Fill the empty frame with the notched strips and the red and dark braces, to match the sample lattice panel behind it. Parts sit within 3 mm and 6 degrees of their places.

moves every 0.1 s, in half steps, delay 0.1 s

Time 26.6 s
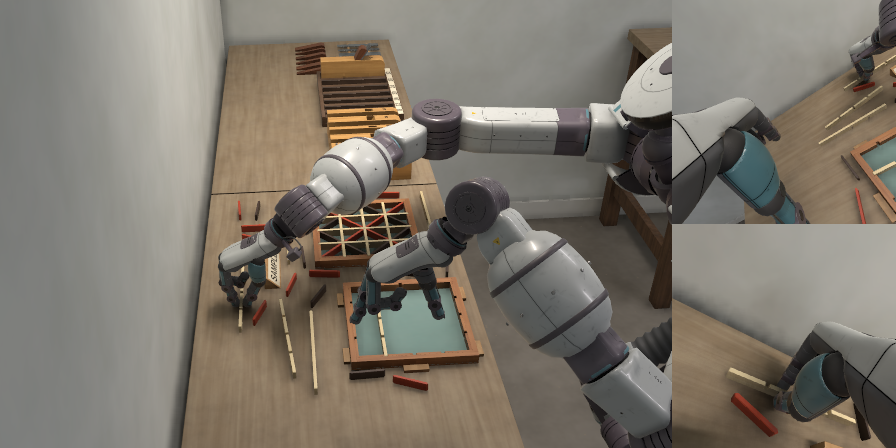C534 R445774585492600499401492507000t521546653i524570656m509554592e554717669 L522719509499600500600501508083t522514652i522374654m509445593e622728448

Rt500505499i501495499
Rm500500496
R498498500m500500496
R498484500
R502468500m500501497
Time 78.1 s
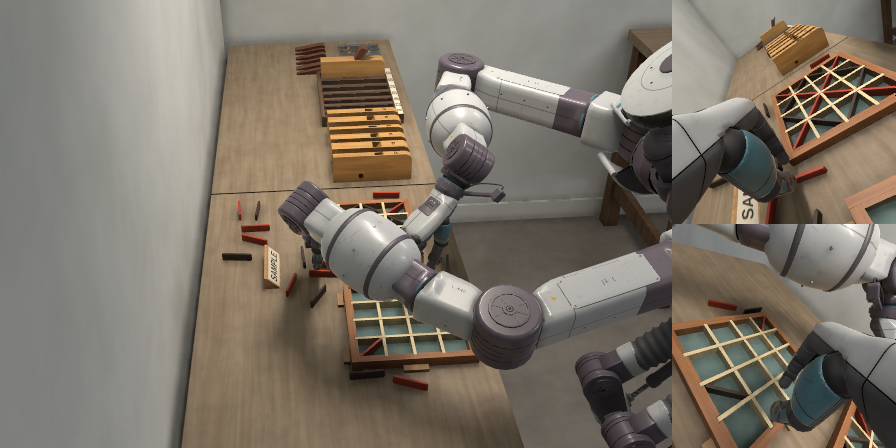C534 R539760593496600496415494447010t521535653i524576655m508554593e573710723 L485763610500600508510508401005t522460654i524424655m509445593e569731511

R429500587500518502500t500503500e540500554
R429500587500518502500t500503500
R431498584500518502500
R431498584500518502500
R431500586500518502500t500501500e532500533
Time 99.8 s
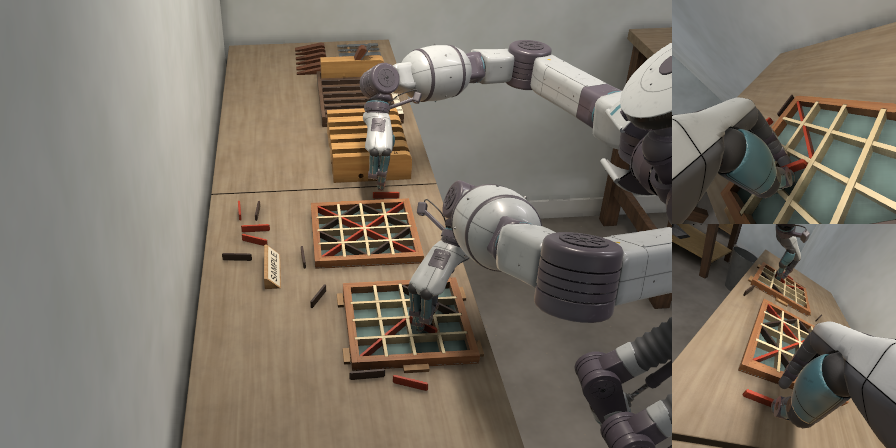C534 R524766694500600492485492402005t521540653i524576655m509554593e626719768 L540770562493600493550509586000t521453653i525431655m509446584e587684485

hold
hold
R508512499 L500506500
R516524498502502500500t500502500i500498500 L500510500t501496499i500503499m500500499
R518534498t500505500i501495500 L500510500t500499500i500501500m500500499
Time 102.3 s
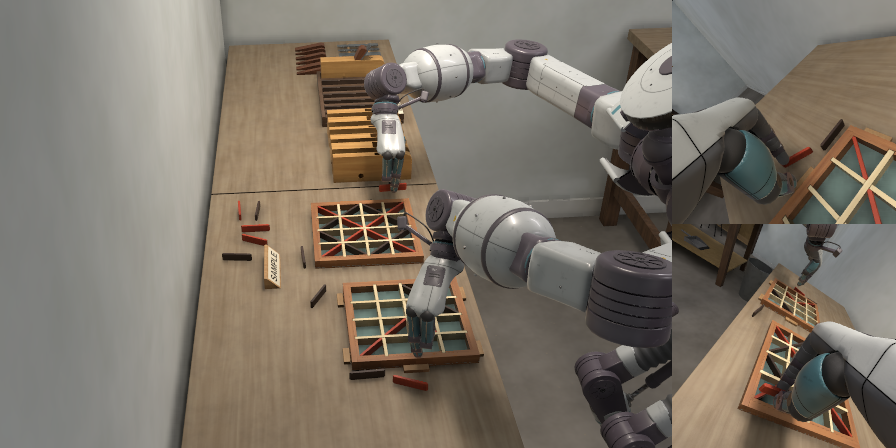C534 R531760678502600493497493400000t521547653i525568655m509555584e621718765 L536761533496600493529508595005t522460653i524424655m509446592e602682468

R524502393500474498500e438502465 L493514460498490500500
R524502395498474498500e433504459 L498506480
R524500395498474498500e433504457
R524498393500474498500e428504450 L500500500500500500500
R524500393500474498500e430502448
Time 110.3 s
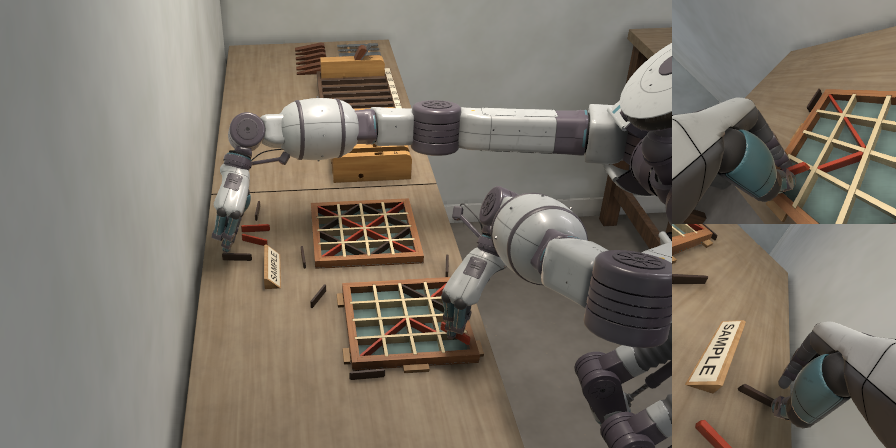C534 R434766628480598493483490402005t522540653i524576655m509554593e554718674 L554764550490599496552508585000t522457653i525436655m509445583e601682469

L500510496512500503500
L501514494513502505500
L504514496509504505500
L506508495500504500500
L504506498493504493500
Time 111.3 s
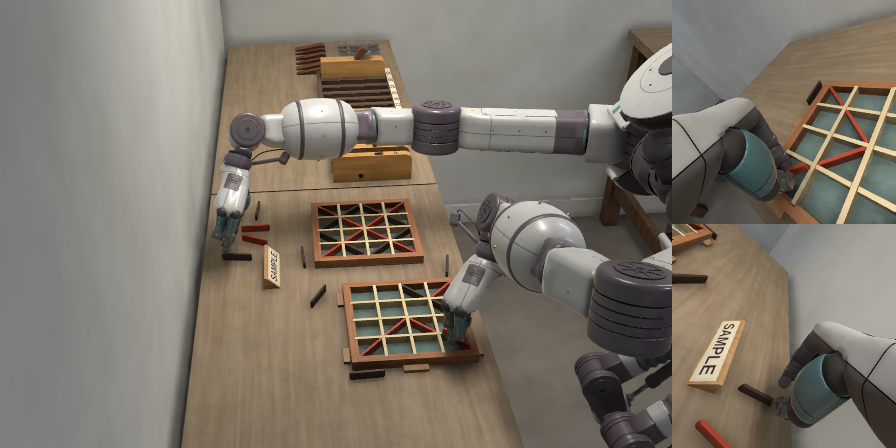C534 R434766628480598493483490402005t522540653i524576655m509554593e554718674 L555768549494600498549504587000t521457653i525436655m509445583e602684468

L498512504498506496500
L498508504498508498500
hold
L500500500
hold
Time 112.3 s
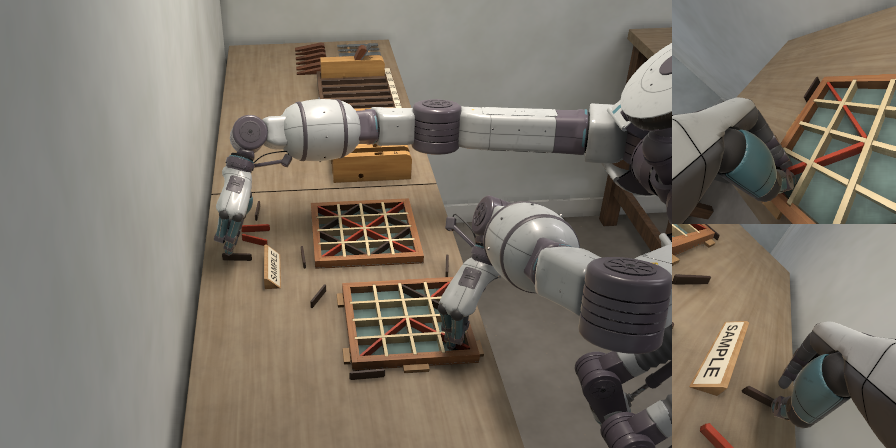C534 R436768627480598494483490402005t522540653i524576655m509554593e555720679 L554771549496600496551505586000t522457653i525436655m509445583e599685470

R510530499t500505500i500495500 L500504500
R504520500t500505500i501495500 Lt500501500i499498501
Rt500505500i501495500
Rt500501500i500499500 Lt500503500i499495501
R500504500t500503498i500496498m500500499 Lt501507500i499491501m500500503
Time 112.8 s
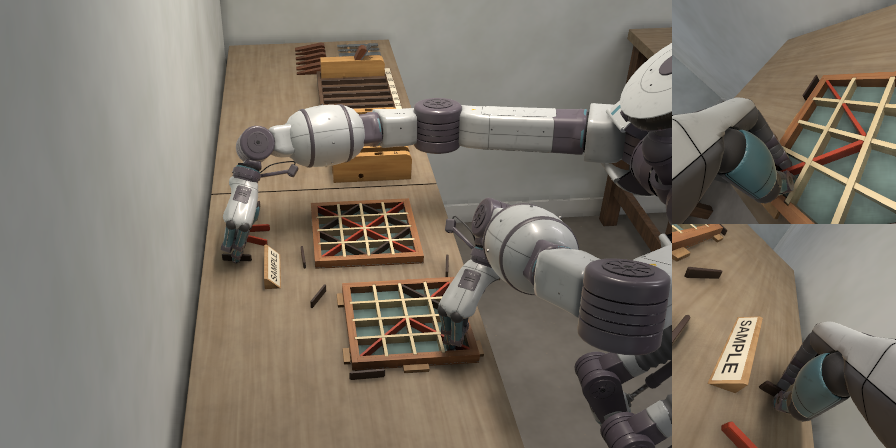C534 R438774627480598493483490402000t521547654i525570655m509554593e557723686 L554771549496600496551505586000t521459653i525434655m509445583e599685470

Rt501504498i501495498m500500496 L500498500t500510500i498488500m500501506
Rt501505498i501494498 L500484500t500510500i499492499m500500507
Rm500500496 L500468502t501510500i500496499m500500506
Rm500500496 L499452508500502500500t501509501m500500503e510472501
R500500500t501505499m500500496 L500446518500506500500i500499500m500500502e507466507
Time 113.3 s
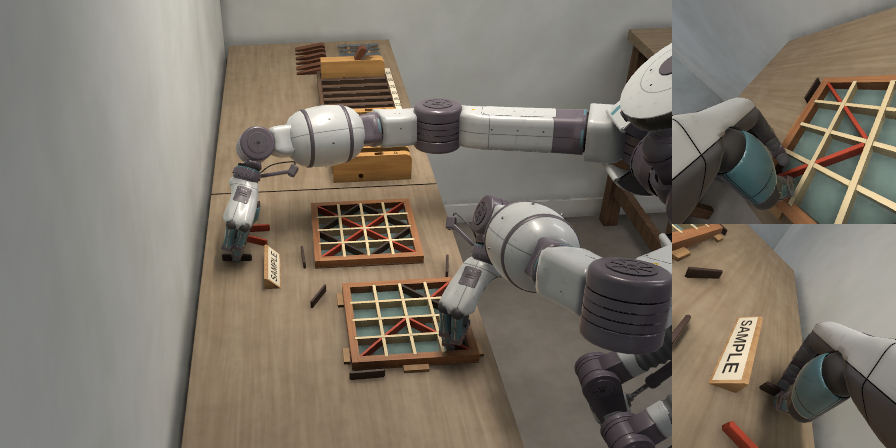C534 R438774627480598493483490402000t521547653i525569655m509554588e557723686 L554769549496600496551506586010t521466652i524424655m509446590e600684469

R500486500 L500448536500516500500t500498501e500464516
R502468500m500500497 L502460556500526500500t500494500i500501500e489472525
R511450495500496500500i500496499 L504474574500534500500t500493500m499500501e478476537
R529444489500492500500t501504499m500501500 L506490584500538500500t500494500e469484546
R554448478500484498500m500500501 L504498588500540500500t500496500m500500501e467488546
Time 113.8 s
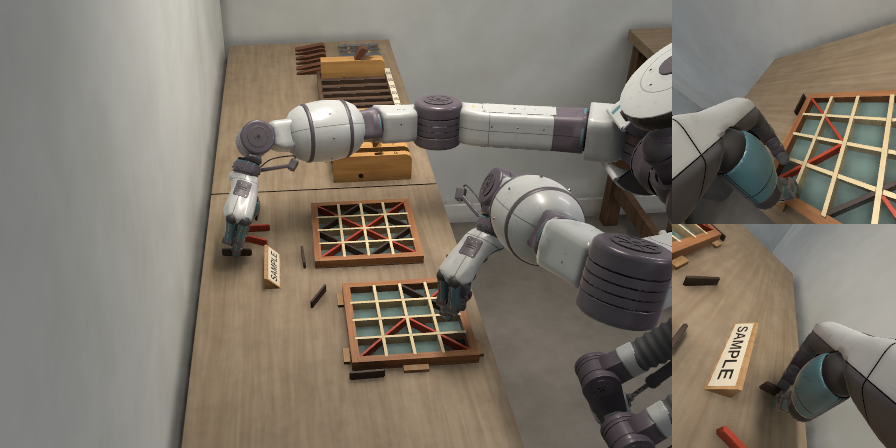C534 R439769627480598493484490402000t521547653i524569655m509554583e557720687 L555758559495600496564506576011t522466653i524424655m509446592e599676474

R577456467500476498500m500500502 L504500588500540500500t500496500e467492544
R592474461500472498500 L506502588500540502500e469492542
R598490457500470498500 L506500588502540502500e471494544
R602502456500470496500 L504502588502540502500e473496541
R599502454497470494500t501505499 L504504586500540500500e472498539
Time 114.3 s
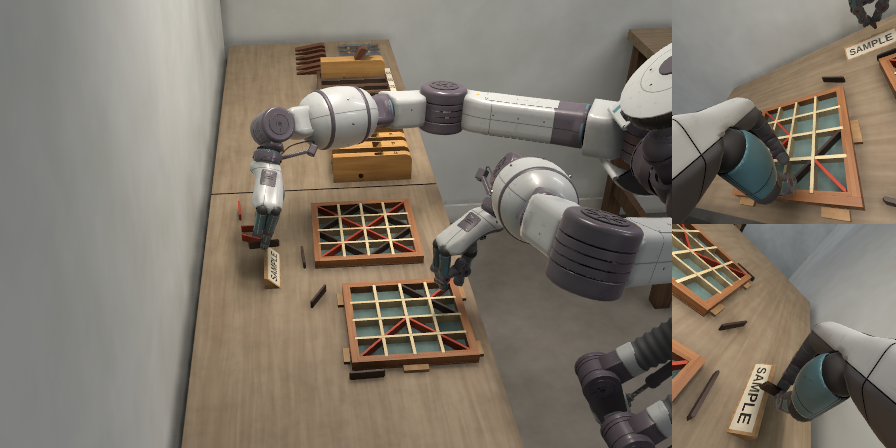C534 R458760619482598490503491400000t521547653i524569655m509555585e561718700 L556757582494600497587507550005t522461653i524424655m509446593e590674487

R600502456497470494500i501495499m500500499 L504510586500542500500e473502541
R600502456500468496500 L504516586502540502500e471510542
R600500456500468496500 L504522584502538502500e469518542
R599500454500470496500m500500499 L505526578502536502500e472516537
R599504454500470496500 L503522560502528500500
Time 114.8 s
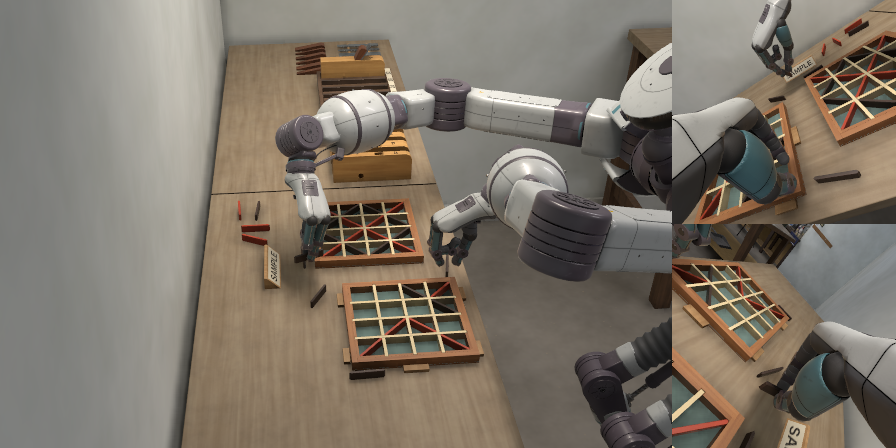C534 R483760608487598486528490405000t521547653i525569655m509555584e565720708 L557760604492600499598508517005t522460653i524424655m509446593e582674499

R599504454500470496500e500510502 L500514538502518500500
R599510454500468496500e498510496 L498506518502510500500
R599516454502468496500e500512496
R595524455502470496500e497518492
R588526458500474496500e497514492
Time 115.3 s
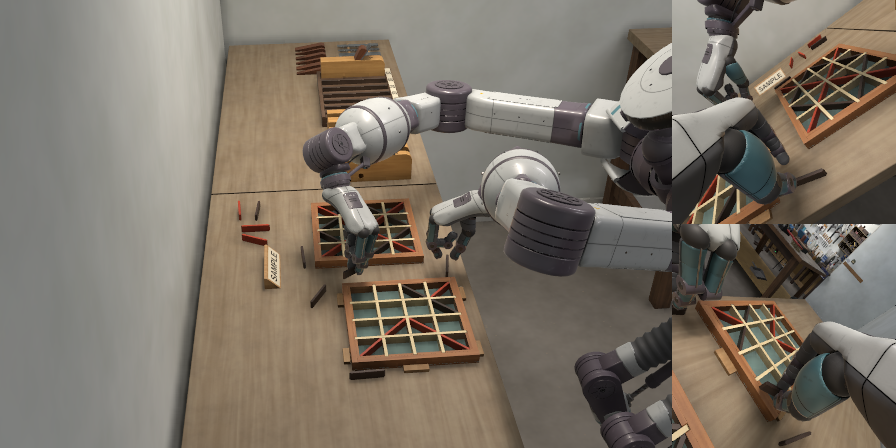C534 R508762597493598484552490415000t521547653i525569655m509555583e565722710 L557763613492600500600508502005t522460653i524424655m509446593e579676503

R569524468500480496500e497514492
R546514479500486496500
R521506490500492498500
Rt502504499i500496499
R500500500m500500501
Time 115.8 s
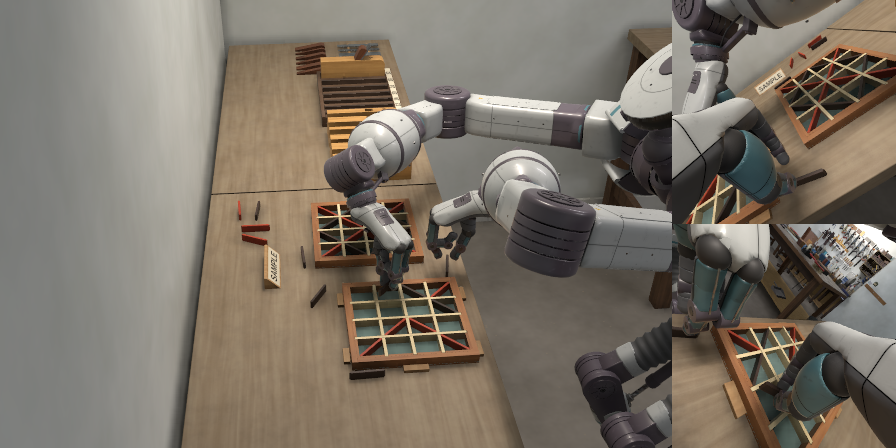C534 R524766590497599483564489424000t521547653i525569655m509555583e565725708 L557763613492600501600508502005t522460653i524424655m509446593e579677503

hold
hold
R498506500501498494500
R496514500503496490500
R494518497505498489500
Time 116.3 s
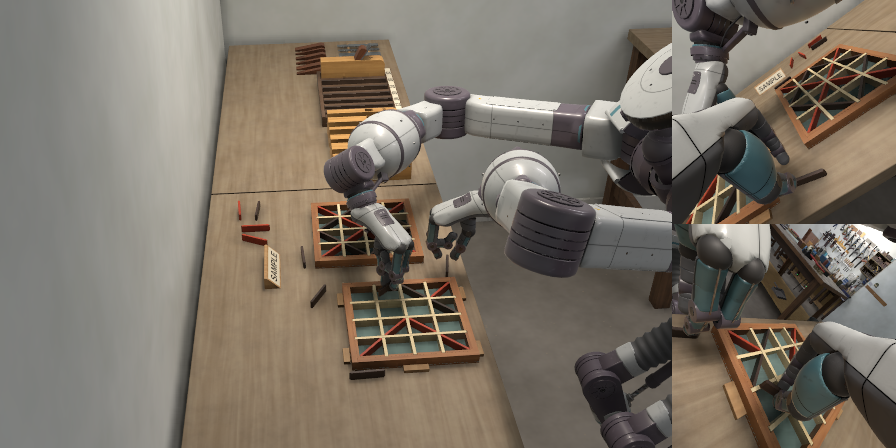C534 R524766590498599484564489424000t522547653i524569655m509555584e565725708 L557763613492600501600508502005t522460653i524424655m509446593e579676503

R495514494
R499510494498504502500
R500508498493504509500
R498504500491500509500
R498504502491492507500
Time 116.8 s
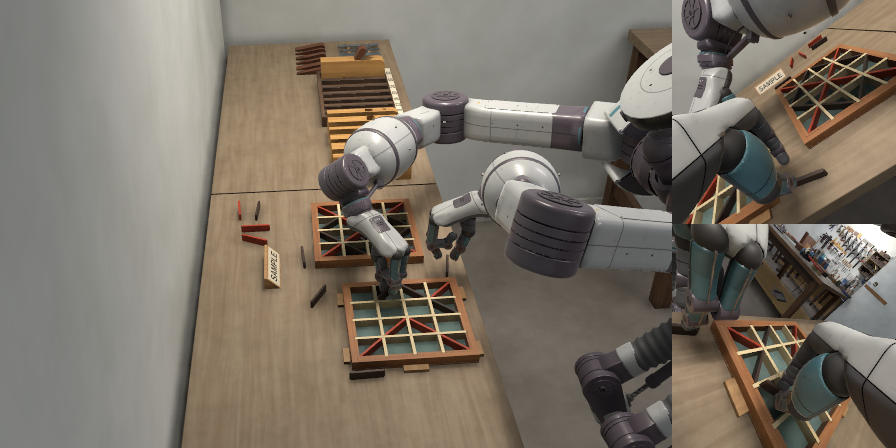C534 R523770589500599484564487424000t522547654i524569655m509555584e564727706 L557763613492600501600508502005t522460653i524424655m509446593e579676503

R496504502493488505500
R496506502494488505500
R500510502496498502500
R504512504498506502500
R504508504
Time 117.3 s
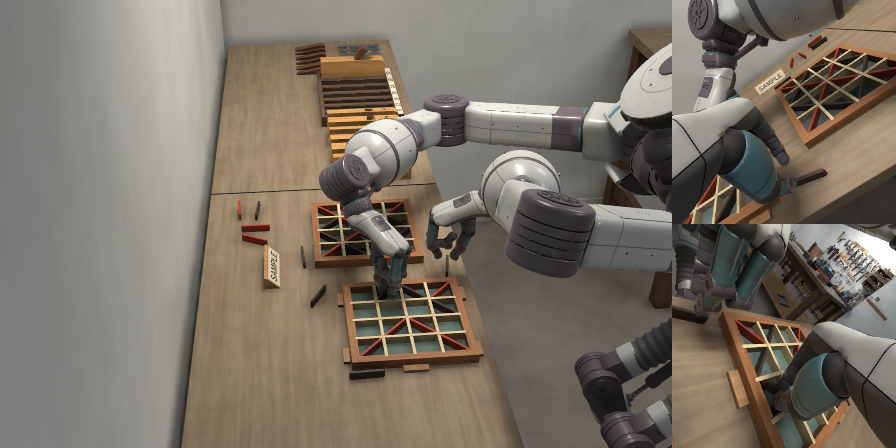C534 R523771589497597478569486429000t523547654i524569656m509555584e565730707 L557764613492600501600508502005t522460653i524424655m509446593e579677503

hold
hold
hold
R502506500e500494502 L505512509
R502510500t500503499i501497499m500500501 L510524519t500498500i500501500
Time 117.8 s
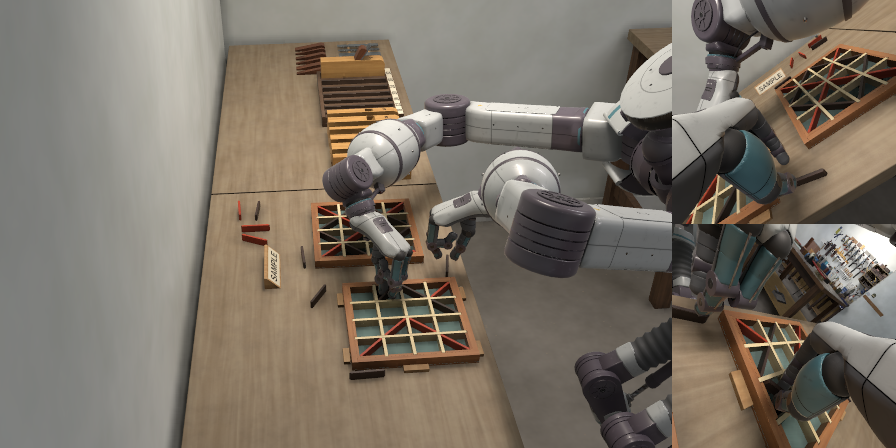C534 R523772589496597477567486427000t522547653i524569656m509555584e566731709 L557763613492600501600508502005t522460653i524424655m509446593e579677503

R500510500t500501500i500499500m500500501 L510536521t499495500i500505500
R500508500t500499500i500501500m500500499 L508536515500498502500
R500508498m500500499 L505530506t500495500i501505500
Ri500500499 L502520502502500500500t500495500i501505500
Rt501497500i500501499 L498510500t500495500i500505500
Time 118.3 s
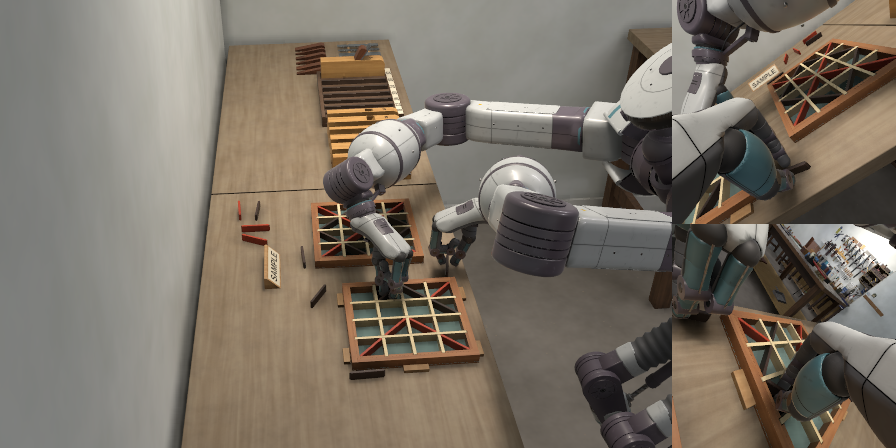C534 R523773590496597477567486427000t522547653i524571656m509555584e566730709 L559771617492600501600508503000t521456653i524429655m509446593e575681509

Rt501495500i500503500 Lt500499499i500501499
Rt500491500i499507500m500500503 Lt501496498i501505498m500500498
R498504500t500490501i499505500 Lm500501496
R498490500t500490501 Lt501495499
R496474502t500490502m500500503 Lm500500496
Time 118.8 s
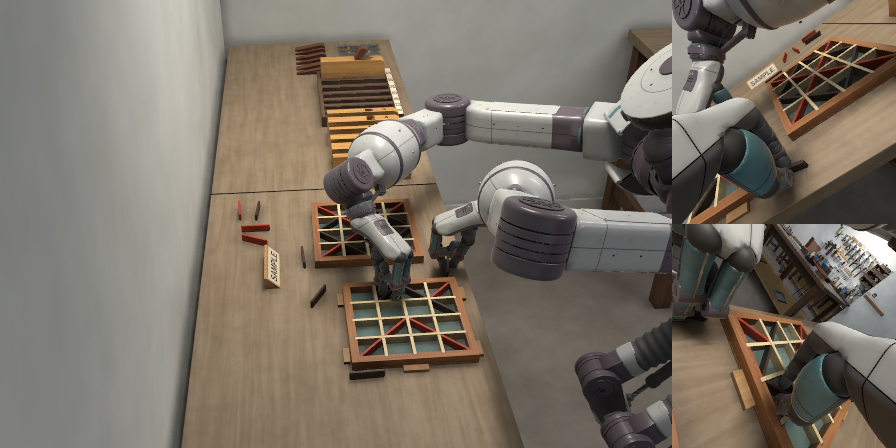C534 R523773589496597478567486427000t522544652i524576655m509555586e566730709 L559772617492600502600508502000t521453653i525431655m509446591e575683508

R493456507498502500500t500491501i500501500 L500500500m500500496
R485448514500506500500t499496501m500500503e501476506 L500498500m500500496
R467448530500510500500t500502500m500500503e504470514 L500484500e506482501
R445456545500516500500t500505500e506470517 L500466498m500499497
R426476561500520500500m500500502e511482523 L498450486500504500500
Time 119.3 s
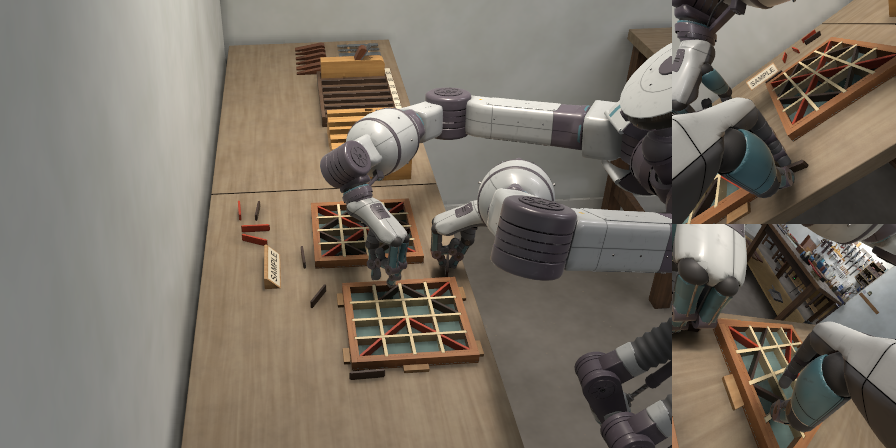C534 R520763592495597478565486425010t521535654i524576655m509554591e566726710 L559771617492600502600508502000t521453653i525431655m509446585e575681508

R417490570500524502500t500503500e508490519 L496444466500510500500
R414500572502524502500e510496519 L492448432500520500500
R413500568502526502500m500500501e510494517 L491456406502528500500
R415500566502524502500e505492509 L489476389504532500500
R417500566502524502500e503492506 L489492385504534500500
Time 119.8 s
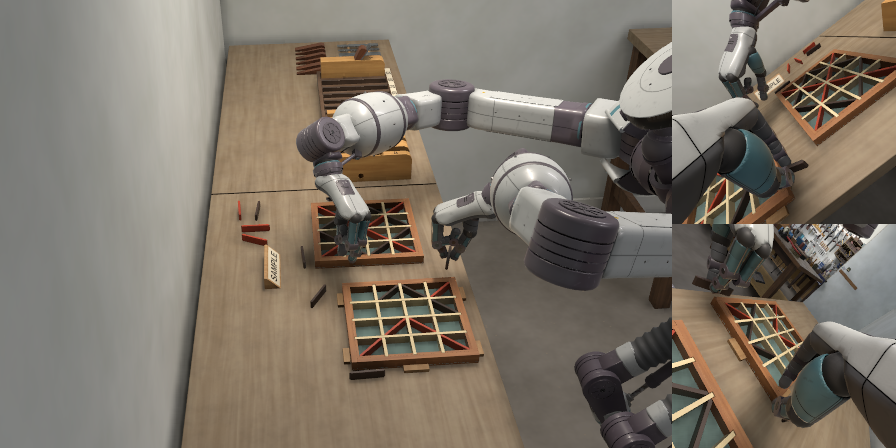C534 R499760609491597479549486414005t522540654i524576655m509554593e568723715 L558759605492600502599508490000t521453653i525431655m509445583e588676489

R415500570502524502500e500490502 L488508383504536500500
R414502572502526502500 L487518383504536500500
R414500572502526502500 L487524385504534500500e633564380
R413498570502524502500 L487528391504532500500e622554409
R413498570502524502500 L490524417502526500500
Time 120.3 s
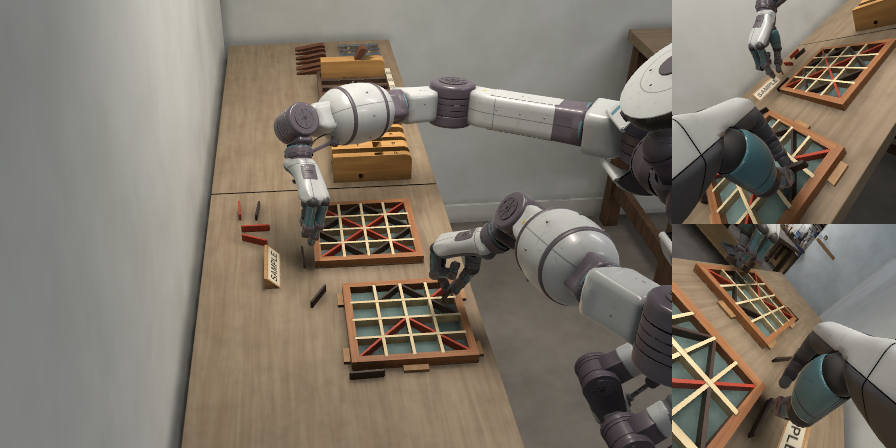C534 R478760627486598483529488405005t522540654i524576655m509554593e568721715 L555760576493600507592509461000t521453653i525431655m509445583e619689453

R413502570502524502500 L494516444502518500500
R411510571502526502500e486490469 L497508474
R412518573502526502500e479488460 L497504490
R413524568502524502500
R421526564502522502500 L500500500
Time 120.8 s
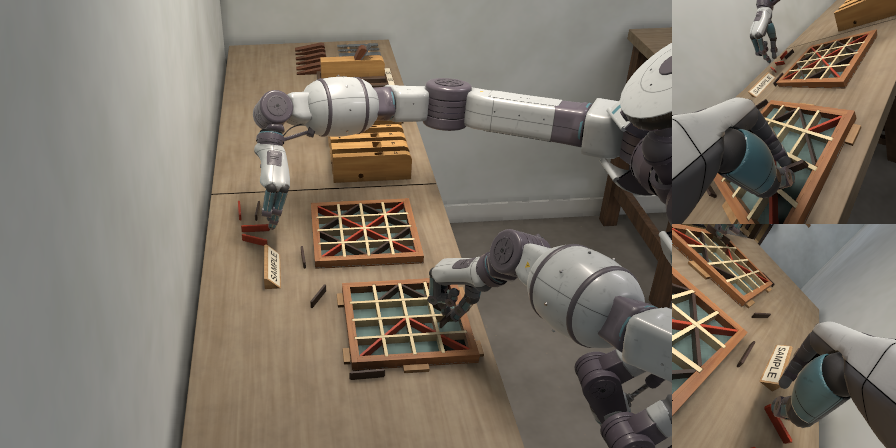C534 R455761645483598487508488401005t522540654i524576655m509554593e564719707 L554764563494599509585510449000t521453653i525431655m509445583e634695444

R437522548502518502500
R457514531502514502500
R480506514
R493502505
hold
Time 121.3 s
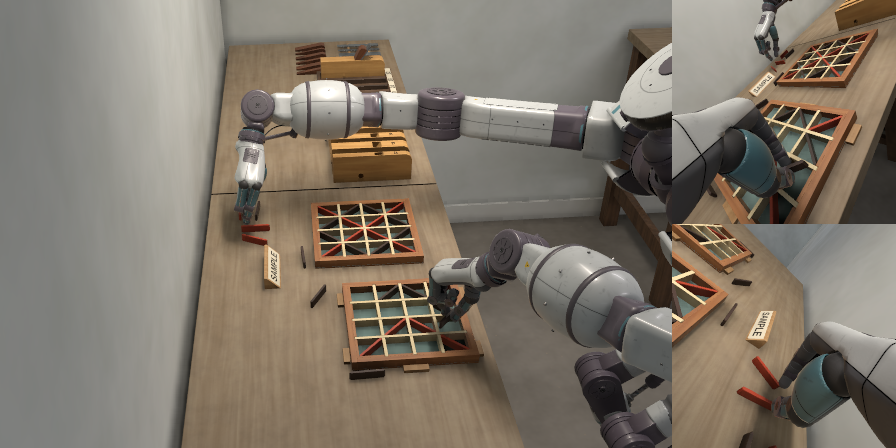C534 R442766656482598490495489401005t522540654i524576655m509554593e559719694 L554764563495599509586509449000t521453653i525431655m509445583e633695444

hold
hold
L502506502504502496500
L504512502505504489500
L502514500507504489500
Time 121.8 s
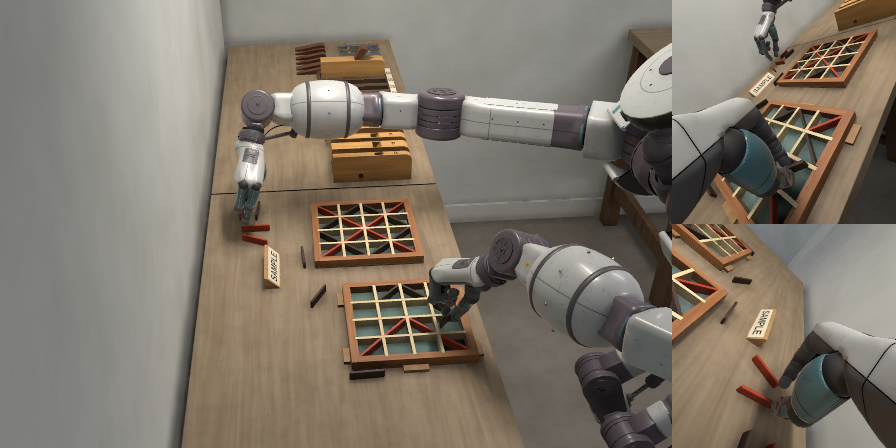C534 R442766657481598491495489401005t522540654i524576655m509554593e559719694 L554764563495599510585509449000t521453653i525431655m509445583e633695444

L498512496505504493500
L497510494500504500500
L500508496493504507500
L500506500491498509500
L498504504491492507500
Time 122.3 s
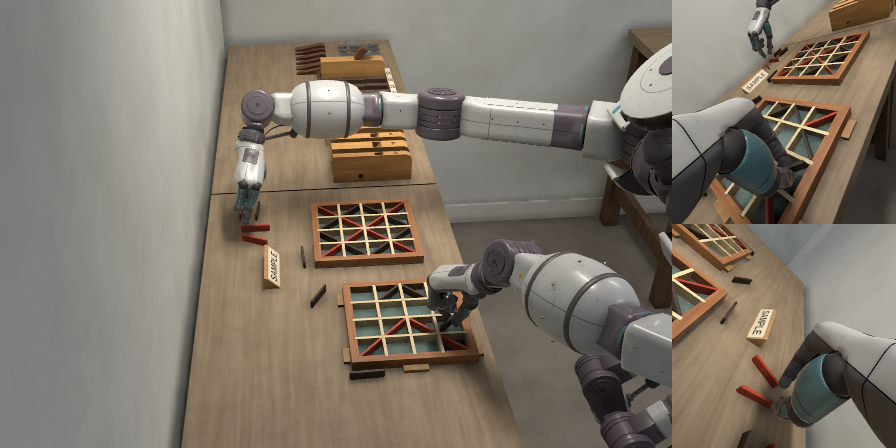C534 R442766656481598491495490401005t522540654i524576655m509554593e559719694 L554767563499599511584507446000t521453653i525431655m509445583e634697443

L498502504493488505500
L498504504494488505500
L502508504496498504500
L504510502496506502500
L504508502498508502500
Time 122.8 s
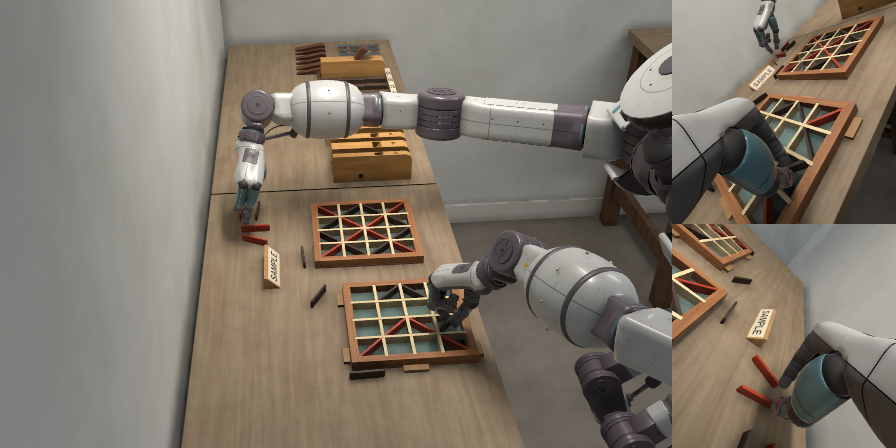C534 R442766657481598491495489401005t522540654i524576655m509554593e559719694 L554768563494600505587508451000t521453653i525431655m509445583e630696445

hold
hold
hold
R510512503 L500506500e498494502
R523524503502502500500t500503500i500499500 L500510500t501497499i500504499
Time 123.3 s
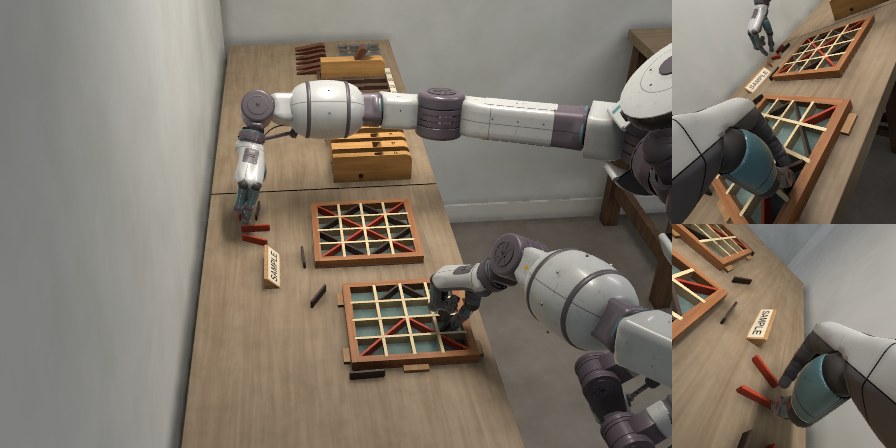C534 R442766656481598491495489401005t522540654i524576655m509554593e559719694 L554769564493600505585509448000t521453653i525431655m509445583e631697445

R527534507t500506499i501496500 L500510500t500499500i500501500
R521534504500502500500 L500506502t500501500i500499500
R510528501t499505500i500496500 L500504500
R504520498t500503500i500496500 Lt500501500i500499500
R500510500t500503500i500496500 Lt500502500i500499500
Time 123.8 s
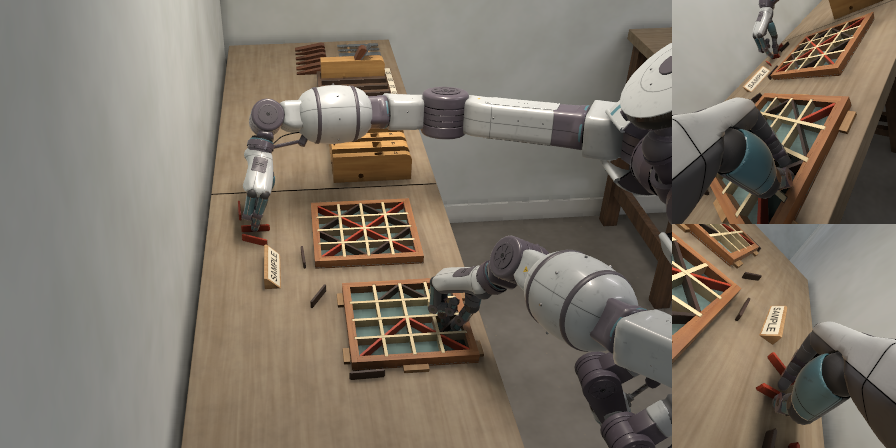C534 R446773657481598492493491401000t522545653i524573655m509554593e563724705 L554771564493600505585509448000t521454653i525430655m509445583e630697445

Rt500499500i500495500 Lt501504500i500497500
Rt500502499i500498499m500500499 Lt500507500i499495499m500500503
R500502500t501504498i501497498m500500496 L500498500t500508500m500500506
Rt501505498 L500486500i499497500m500500503
Rt501505499i501496499m500500496 L502470498t501508501m500500503
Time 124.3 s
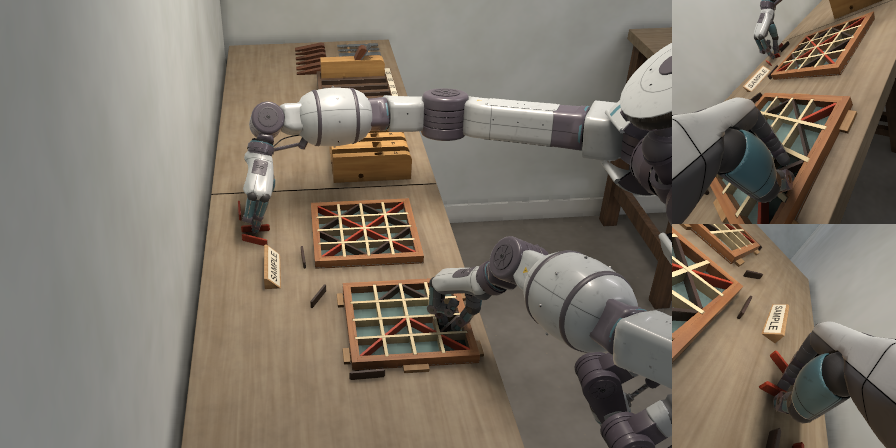C534 R446774657481598492493490401000t521547653i524570655m509554592e563725704 L554771564493600505585509448001t521457652i524425654m509446586e630697445

Rm500500496 L498456496500502500500m500500503e512492497
R502498500m500500496e500492502 L489448491500506500500e517504494
R500484500m500500496 L467452478502514502500t500498500m500500503
R500466498 L449460462504522504500t500496500m500500502
R511454487500504500500 L436476449506528503500m500500502
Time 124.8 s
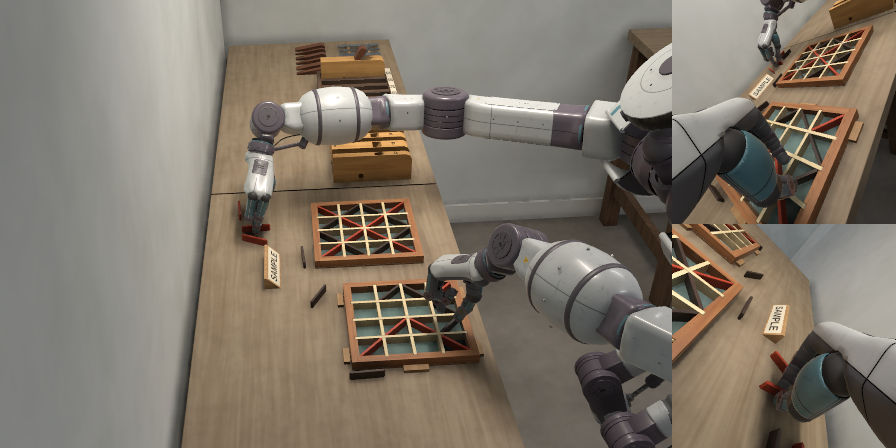C534 R446773657481598492494491401000t521548653i525570655m509554585e563723705 L552761562493600505583509444009t522464653i524424655m509446591e633696444

R525446473500506500500 L429490444507532505500
R545446453500512500500 L425500442507534505500
R565456434500518498500e543476576 L423502442507536505500
R579476418498522498500e541476574 L423502442506536503500
R583490414498522498500 L425504442506536503500
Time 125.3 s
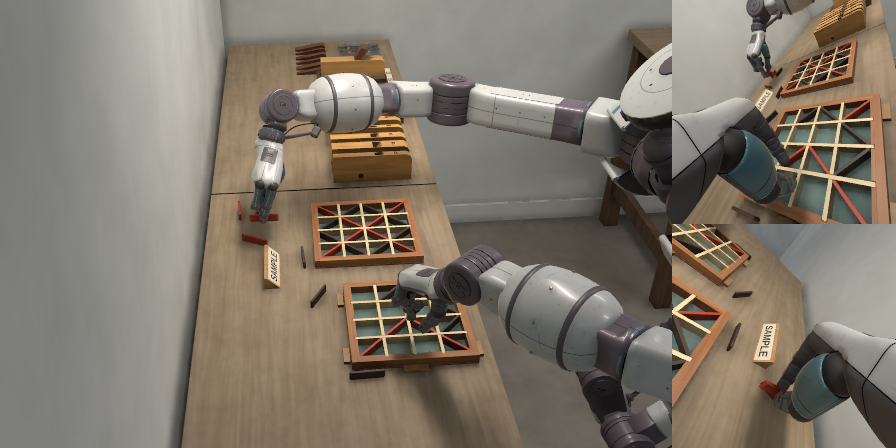C534 R454761649481598494485491401000t521548653i525570655m509554584e569718716 L534758548492599513564515424005t522460653i524424655m509446593e635701442

R582500412498522498500 L425512442508536503500e457530515
R580500412498524498500 L423520444508534503500
R582500412498524498500 L425526446506534503500
R582502412498522498500e512468513 L432528449506532503500
R583500414498522498500e507464505 L447522462504524502500
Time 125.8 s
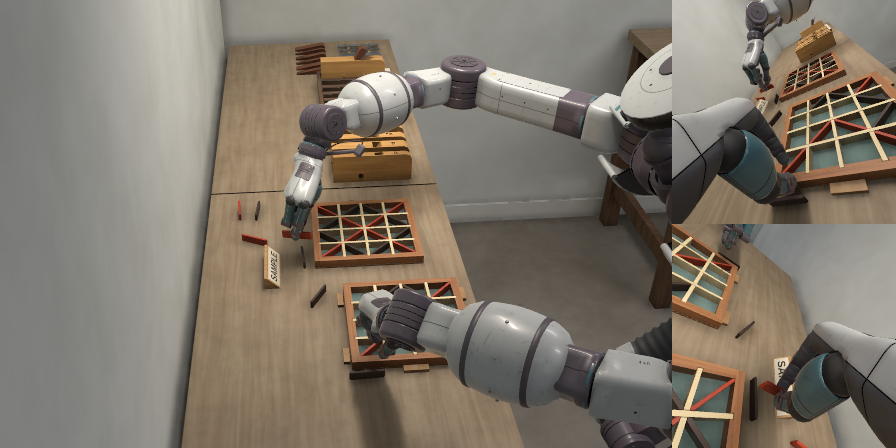C534 R475760627481598498465492407000t521548653i525570655m509554584e576712727 L515761534495598522537522410005t522460653i524424655m509446593e624709446

R583500414498522498500e502464498 L465514474502516502500
R585502414498524496500e492468485 L485508490
R583498414498524498500 L496500496
R583500414498524498500
R582502412498522498500
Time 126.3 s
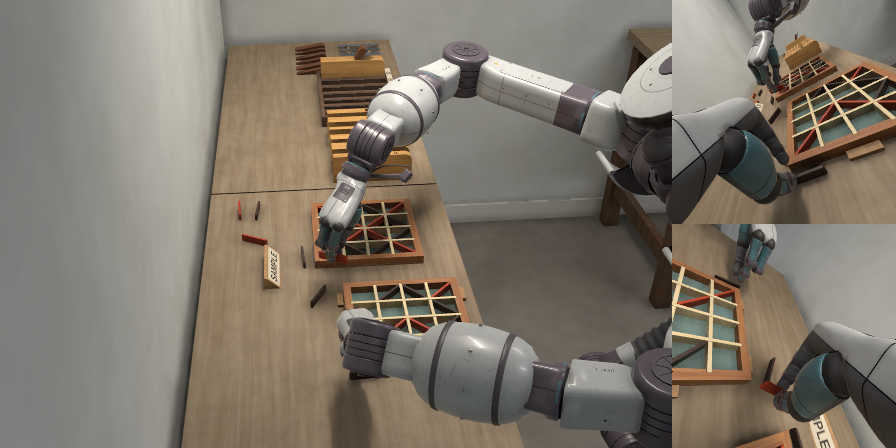C534 R496760605482598501447491416000t521548653i525570655m509554584e576704726 L507764529497597525525525406005t522460653i524424655m509446593e616713451

R580510412500524498500e470486451
R580518412500524498500e465490440
R579522416500522498500e464494436
R574526423498520498500e464506432
R556520441498516498500e473502445 Le500496500
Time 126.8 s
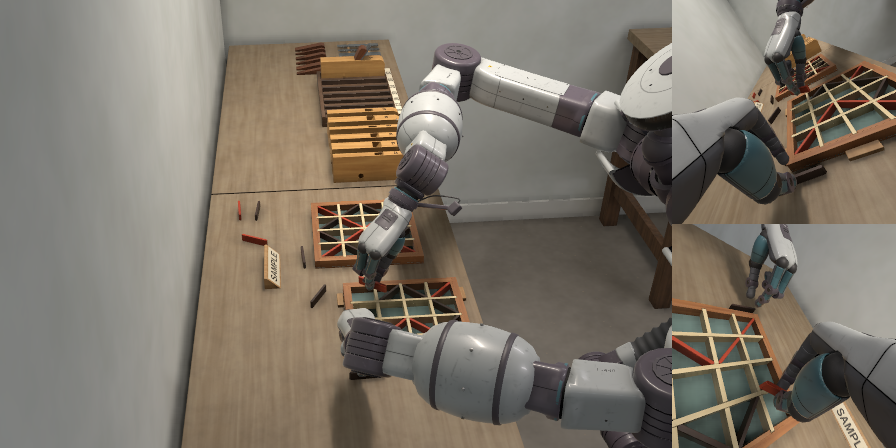C534 R517763584483599504431492428000t521548653i525570655m509554584e568701713 L507764528497597524525524406005t522460653i524424655m509446593e616713451

R536518462500510498500e481504460
R514502482
R507506495500502498500
hold
hold
